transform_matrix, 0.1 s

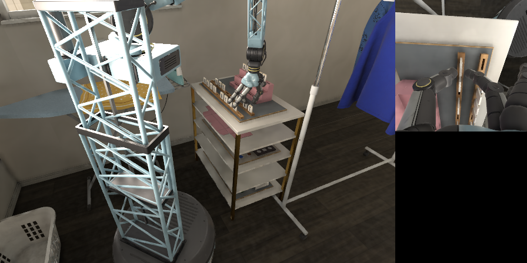R 584 -321 91, 0 0 -100, -73 68 0, 15, tips 0 -21 176, 30 125 156, 0 18 178, -30 124 158. Base. Camera -605 -570 709, 73 37 -57, 43 -90 -4
matrix: -0.682 -0.732 -0.004 0.584 -0.732 0.682 0.000 -0.321 0.003 0.002 -1.000 0.091; gripper: 0.015; thumb: 0.000 -0.021 0.176; index: 0.030 0.125 0.156; middle: 0.000 0.018 0.178; ring: -0.030 0.124 0.158
base: 0.000 0.000 0.000

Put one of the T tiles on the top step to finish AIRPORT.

matrix: -0.681 -0.732 -0.003 0.584 -0.732 0.681 0.000 -0.321 0.003 0.002 -1.000 0.078; gripper: 0.010; thumb: 0.000 -0.016 0.176; index: 0.030 0.124 0.156; middle: 0.000 0.014 0.178; ring: -0.030 0.124 0.157
